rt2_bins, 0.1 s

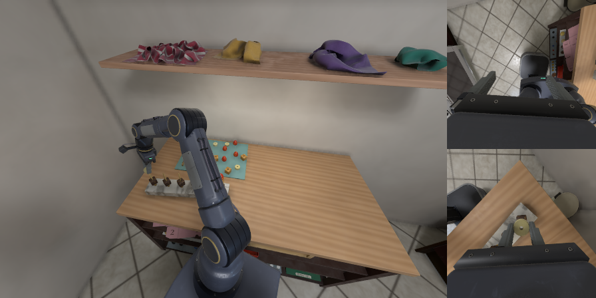R 570 -340 978, 10 24 -97, 93 -37 0, 32. L 371 246 1285, 0 0 -100, 0 -100 0, 110. Base. Head -64 43. Camera 9 -75 1576, 32 -65 -69, -90 -44 0

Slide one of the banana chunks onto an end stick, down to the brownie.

0 128 128 124 128 128 128 183 128 128 128 128 128 128 0 128 128 128 128 128
